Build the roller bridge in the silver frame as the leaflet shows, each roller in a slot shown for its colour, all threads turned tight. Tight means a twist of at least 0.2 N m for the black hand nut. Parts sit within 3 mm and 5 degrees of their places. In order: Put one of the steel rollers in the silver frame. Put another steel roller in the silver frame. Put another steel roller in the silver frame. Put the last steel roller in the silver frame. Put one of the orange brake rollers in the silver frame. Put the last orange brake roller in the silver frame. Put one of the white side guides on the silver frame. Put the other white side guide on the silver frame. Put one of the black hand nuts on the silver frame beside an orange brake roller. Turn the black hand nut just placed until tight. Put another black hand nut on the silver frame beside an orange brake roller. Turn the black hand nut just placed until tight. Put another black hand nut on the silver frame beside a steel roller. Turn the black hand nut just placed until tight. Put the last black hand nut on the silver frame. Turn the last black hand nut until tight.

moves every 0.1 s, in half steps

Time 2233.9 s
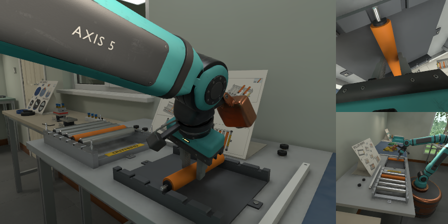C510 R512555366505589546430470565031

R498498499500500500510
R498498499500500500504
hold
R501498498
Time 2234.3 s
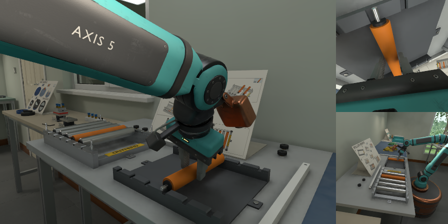C510 R512555366505589546430470565035

hold
hold
hold
R499498498505498505500
R497496497509498513500
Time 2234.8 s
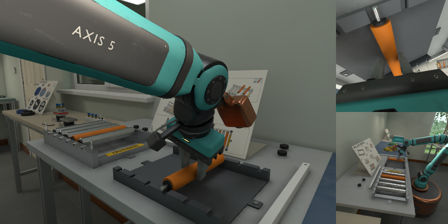C510 R512555366504588547430469565035

R495496495513498520500
R495498495516498523500
R495498495519496528500
R496500499521496531500
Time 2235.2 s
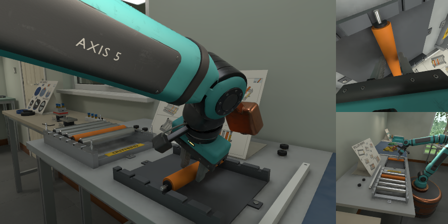C510 R511555365492584554434455560035

R499500504519496530500
R498504506518498526500
R497508510513498520500
R495512509511498513500
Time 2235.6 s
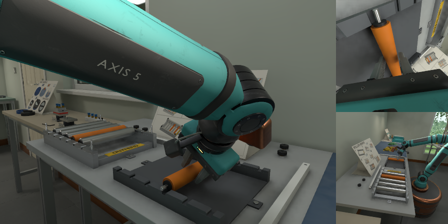C510 R511556366479575562442439554035

R496508507506498508500
hold
R498500499
hold
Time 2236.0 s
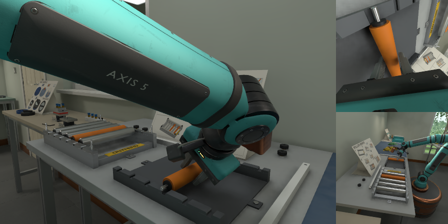C510 R510557367475573564443436552035

hold
hold
hold
R501498498500500500465
hold
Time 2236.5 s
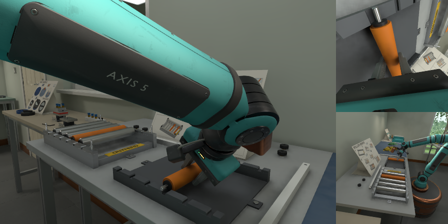C510 R510558367475573564444436552032

R498496499
hold
hold
hold
R498494499
R499492498
R499490498
R499486498
R499484496
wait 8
R501482496
hold
hold
hold
R501480496
hold
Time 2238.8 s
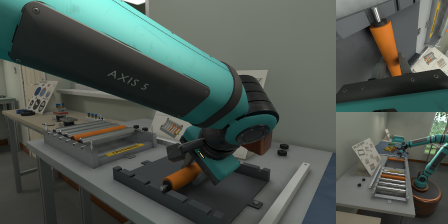C510 R511557367475573563444436552032

hold
hold
hold
hold
hold
hold
hold
hold
hold
R501482496
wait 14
R501484496
hold
hold
hold
hold
hold
hold
hold
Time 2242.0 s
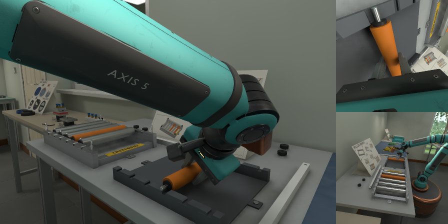C510 R511557367475573563444436552031

hold
hold
hold
hold
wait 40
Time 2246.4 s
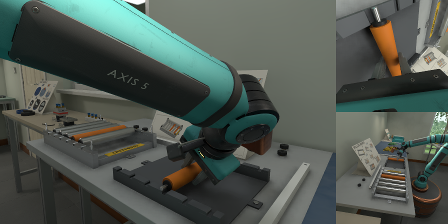C510 R511557367475573563444436552031

hold
hold
hold
hold
hold
hold
R501484496
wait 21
R499484496
hold
hold
hold
hold
hold
hold
hold
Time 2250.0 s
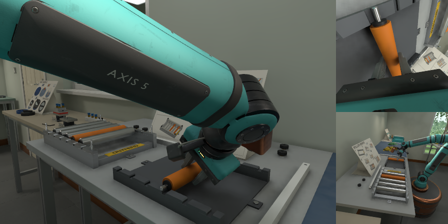C510 R511557367475573563444436552031

hold
hold
hold
hold
hold
hold
hold
hold
hold
hold
hold
R500484494
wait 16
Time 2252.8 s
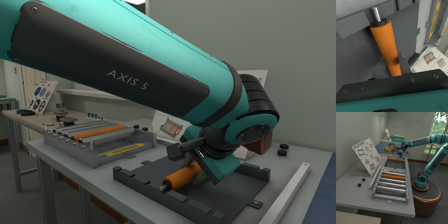C510 R511557367475573564444436552031

hold
hold
hold
hold
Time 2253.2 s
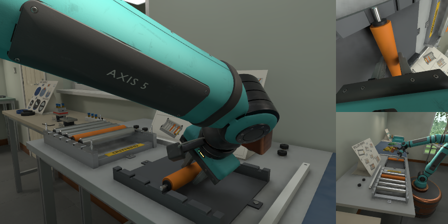C510 R511557367475573563444436552031

hold
hold
hold
hold
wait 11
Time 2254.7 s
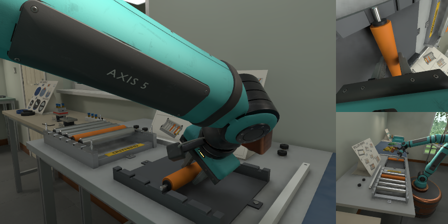C510 R511557367475573563444436552031

hold
hold
hold
hold
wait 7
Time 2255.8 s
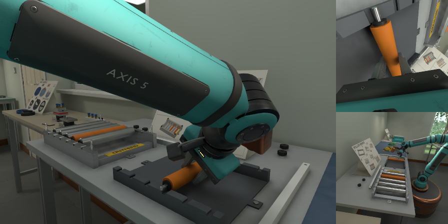C510 R511557367476573564444436552031

hold
hold
hold
hold
hold
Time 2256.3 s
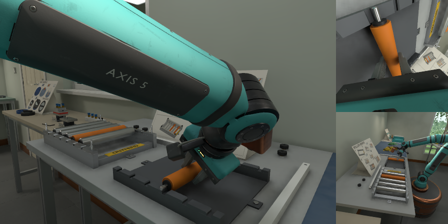C510 R511557367476573564443436552031

hold
R499486496
hold
hold
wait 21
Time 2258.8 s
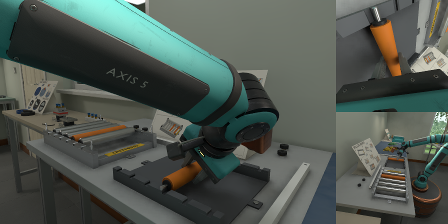C510 R511557367476573563443436552031

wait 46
R499486496
hold
hold
hold
hold
hold
hold
hold
hold
hold
hold
hold
hold
hold
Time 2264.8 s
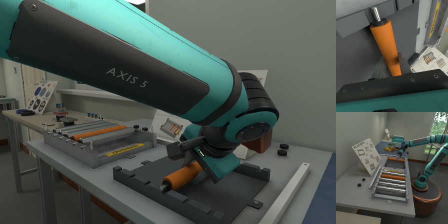C510 R511557367476574563443436552031

hold
hold
hold
hold
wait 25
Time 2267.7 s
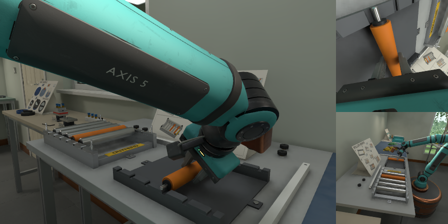C510 R511557367476574563443436552031

hold
hold
hold
hold
hold
hold
hold
hold
hold
hold
hold
hold
hold
hold
hold
hold
hold
hold
hold
hold
hold
hold
hold
hold
hold
hold
hold
hold
hold
hold
hold
hold
hold
hold
hold
hold
hold
hold
hold
hold
hold
hold
hold
hold
hold
hold
hold
hold
hold
hold
hold
hold
hold
hold
hold
hold
R499486496
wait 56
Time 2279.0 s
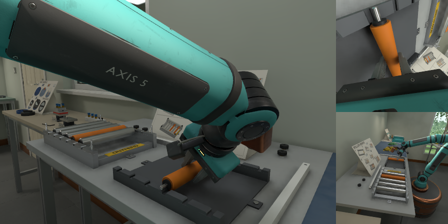C510 R511556367476574563443436552031

hold
hold
hold
hold
hold
hold
hold
hold
hold
hold
hold
hold
hold
hold
hold
hold
hold
hold
hold
hold
hold
hold
hold
hold
hold
hold
hold
R499486496
hold
hold
hold
hold
hold
hold
hold
hold
hold
hold
hold
hold
hold
hold
hold
hold
hold
hold
hold
hold
hold
hold
hold
hold
hold
hold
hold
hold
hold
hold
hold
hold
hold
hold
hold
hold
hold
hold
hold
hold
hold
hold
hold
hold
hold
hold
hold
hold
hold
hold
hold
hold
hold
hold
hold
hold
hold
hold
hold
hold
R499486496
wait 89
R499486496
hold
hold
hold
hold
hold
hold
hold
hold
hold
hold
hold
hold
hold
hold
hold
hold
hold
hold
hold
hold
hold
hold
hold
hold
hold
hold
hold
hold
hold
hold
hold
hold
hold
hold
hold
hold
hold
hold
hold
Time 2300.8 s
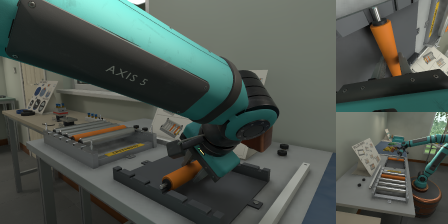C510 R511556367476574563443436552031

hold
hold
hold
hold
hold
hold
hold
hold
hold
hold
hold
hold
hold
hold
hold
hold
hold
hold
hold
hold
hold
hold
hold
hold
hold
hold
hold
hold
hold
hold
hold
hold
hold
R499486496
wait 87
R499486496
hold
hold
hold
hold
hold
hold
hold
hold
hold
hold
hold
hold
hold
hold
hold
hold
hold
hold
hold
hold
hold
hold
hold
hold
hold
hold
hold
hold
hold
hold
hold
hold
hold
hold
hold
hold
hold
hold
hold
hold
hold
hold
hold
hold
hold
hold
hold
hold
hold
hold
hold
hold
hold
hold
hold
hold
hold
hold
hold
hold
hold
hold
R499486496
hold
hold
hold
hold
hold
hold
hold
hold
hold
hold
hold
hold
hold
hold
hold
hold
hold
hold
hold
hold
hold
hold
hold
hold
hold
hold
hold
hold
hold
hold
hold
hold
hold
hold
hold
hold
hold
hold
hold
hold
hold
hold
hold
hold
hold
hold
hold
hold
hold
hold
hold
hold
hold
hold
hold
hold
hold
R499486496
hold
hold
hold
hold
hold
hold
hold
hold
hold
hold
hold
hold
hold
hold
hold
hold
hold
hold
hold
hold
hold
hold
hold
hold
hold
hold
hold
hold
hold
hold
hold
hold
hold
hold
hold
hold
hold
hold
hold
hold
hold
hold
hold
hold
hold
hold
hold
hold
hold
hold
hold
hold
R499486496
hold
hold
hold
hold
hold
hold
hold
hold
hold
hold
hold
hold
hold
hold
hold
hold
hold
hold
hold
hold
hold
hold
hold
hold
hold
hold
hold
hold
hold
hold
hold
hold
hold
hold
hold
hold
hold
hold
hold
hold
hold
hold
hold
hold
hold
hold
hold
R499486496
hold
hold
hold
hold
hold
hold
hold
hold
hold
hold
hold
hold
hold
hold
hold
hold
hold
hold
hold
hold
hold
hold
hold
hold
hold
hold
hold
hold
hold
hold
hold
hold
hold
hold
hold
hold
hold
hold
hold
hold
hold
hold
hold
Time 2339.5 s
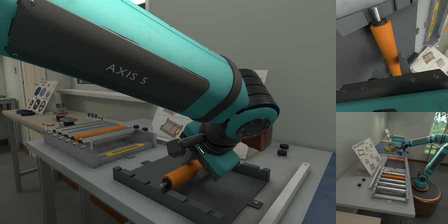C510 R511555367476574563443436552031

hold
hold
hold
hold
hold
R499486496
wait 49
R499486496
hold
hold
hold
hold
hold
hold
hold
hold
hold
hold
hold
hold
hold
hold
hold
hold
hold
hold
hold
hold
hold
hold
hold
hold
hold
hold
hold
hold
hold
hold
hold
hold
hold
hold
hold
hold
hold
hold
hold
hold
hold
hold
hold
hold
hold
hold
R499486496
hold
hold
hold
hold
hold
hold
hold
hold
hold
hold
hold
hold
hold
hold
hold
hold
hold
hold
hold
hold
hold
hold
hold
hold
hold
hold
hold
hold
hold
hold
hold
hold
hold
hold
hold
hold
hold
hold
hold
hold
hold
hold
hold
R499486496
hold
hold
hold
hold
hold
hold
hold
hold
hold
hold
hold
hold
hold
hold
hold
hold
hold
hold
hold
hold
hold
hold
hold
hold
hold
hold
hold
hold
hold
hold
hold
hold
hold
hold
hold
hold
hold
hold
hold
hold
hold
hold
hold
hold
R499486496
hold
hold
hold
hold
hold
hold
hold
hold
hold
hold
hold
hold
hold
hold
hold
hold
hold
hold
hold
hold
hold
hold
hold
hold
hold
hold
hold
hold
hold
hold
hold
hold
hold
hold
hold
hold
hold
hold
hold
hold
hold
hold
hold
R499486496
hold
hold
hold
hold
hold
hold
hold
hold
hold
hold
hold
hold
hold
hold
hold
hold
hold
hold
hold
hold
hold
hold
hold
hold
hold
hold
hold
hold
hold
hold
hold
hold
hold
hold
hold
hold
hold
hold
hold
hold
hold
R499486496
hold
hold
hold
hold
hold
hold
hold
hold
hold
hold
hold
hold
hold
hold
hold
hold
hold
hold
hold
hold
hold
hold
hold
hold
hold
hold
hold
hold
hold
R499484496
hold
hold
hold
hold
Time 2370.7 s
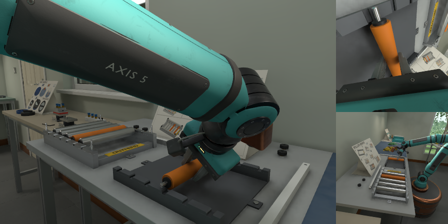C510 R511555367476574563443436552031

hold
hold
R499486496
hold
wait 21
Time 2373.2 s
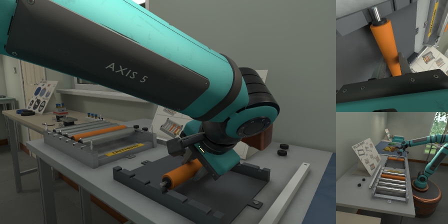C510 R511555367476574563443436552032

hold
hold
R501498498
hold
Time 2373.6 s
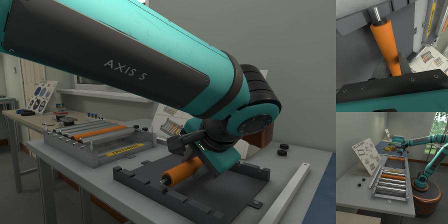C510 R511554366475573564444436552031

hold
hold
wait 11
R498478499
R496458501
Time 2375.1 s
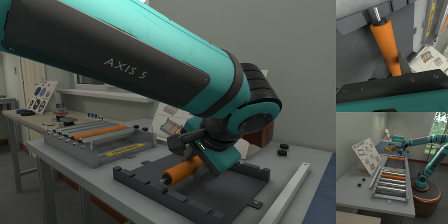C510 R511552367475573564444436552031

R488440507499500498500
R477438516495500495500
R459446535491500489500
R443456551485498486500
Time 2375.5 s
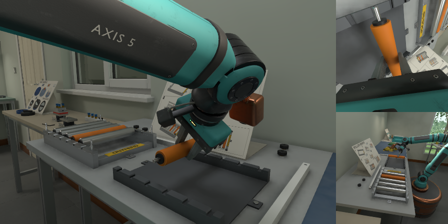C510 R506543370478577560441440555031

R432464560482498483500
R427468563482498483500
R427470563482498483500
R427472563482498483500
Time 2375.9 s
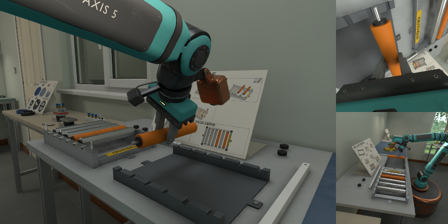C510 R494538381487585550435454560031

R426472565482500483500
R421474568482500483500
R419478569482498483500
R413484574480498482500
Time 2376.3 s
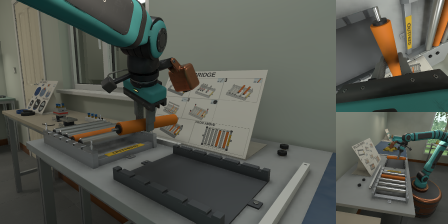C510 R481535393496592540430469565031

R410490577478498482500
R407500580479498480500
R407508580479498480500
R410516577481498480500
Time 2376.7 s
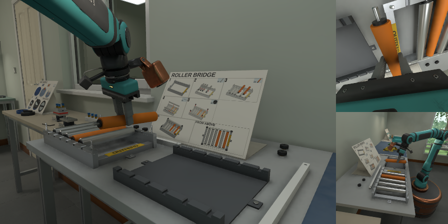C510 R465535407508596527427487567031

R416520570482498483500
R432530558487498486500
R452538541490500491500
R471542523
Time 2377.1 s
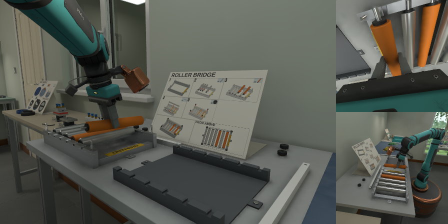C510 R454541417516597519426499568031

R485540510497500497500
R495528503
R498514499
R501502498
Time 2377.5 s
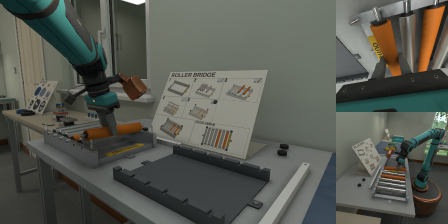C510 R453546418516597518426500567031

hold
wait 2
R502506499
R504514499
R506516502
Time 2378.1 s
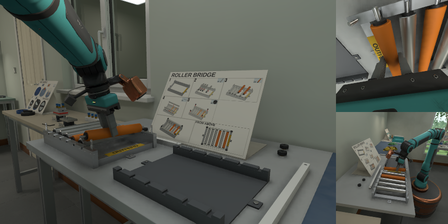C510 R453548418516597518426500567031

R506510502
R507504504
R507502504
R505504504502500499500
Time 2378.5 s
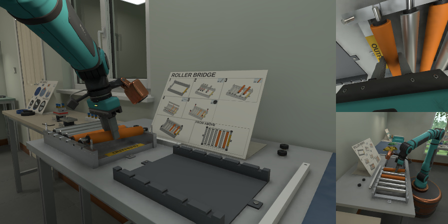C510 R454550419516597518426500567031

R502508501503500497500
R501512498505500495500
R501512498505500495500
R499512496505500495500
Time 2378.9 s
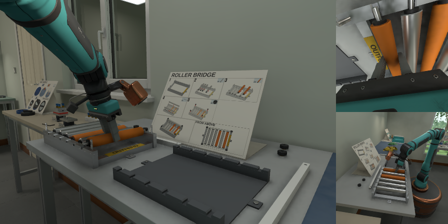C510 R454552419519596520426500568031

R499508496505500495500
R499504496
hold
hold
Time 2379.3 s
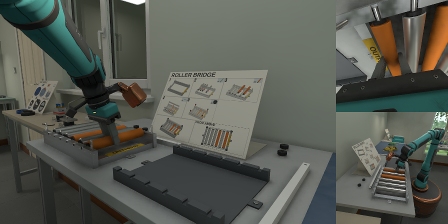C510 R454554419520595522426500567031

hold
R501498498500500500510
R501498498500500500507
hold
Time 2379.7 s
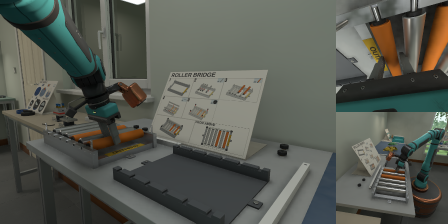C510 R454554419520595522426500567038

hold
hold
hold
hold
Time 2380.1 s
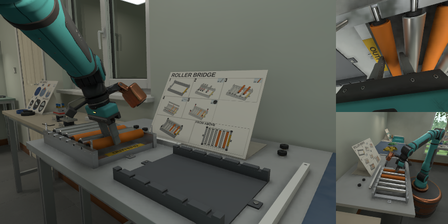C510 R454554419520595522426500567038

hold
hold
R496478493
R493458488500498500495
